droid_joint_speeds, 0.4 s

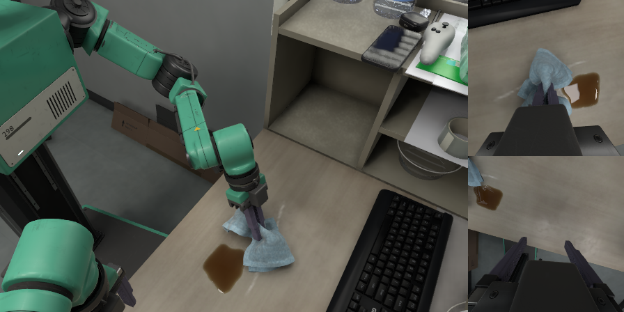R joints 88 65 -77 89 -91 101 -157, 449 -277 183, 0 0 -100, 0 -100 0, 80. L joints 53 20 -63 86 44 -78 36, 579 31 41, 34 -19 -92, -35 -94 6, 7. Torso joints 683. Camera 669 -357 739, -24 62 -75, 93 37 0

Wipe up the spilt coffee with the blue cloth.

[0.00, 0.00, 0.00, -0.01, 0.00, 0.00, 0.00, 0.00, 0.01, -0.09, -0.04, -0.17, -0.01, 0.06, -0.03, 0.93, 0.000]
